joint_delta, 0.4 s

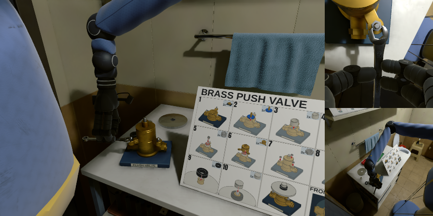R joints 86 5 -115 99 -66 3 -10, 562 129 885, -19 -3 -98, -95 -24 19, 6, tips 0 -16 158, 15 12 161, -15 13 160. Torso joints 868. Camera 69 -281 1276, 84 36 -42, 37 -93 -4

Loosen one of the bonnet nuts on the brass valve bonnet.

R500504499502500500498494t500510495i500491495m500492496
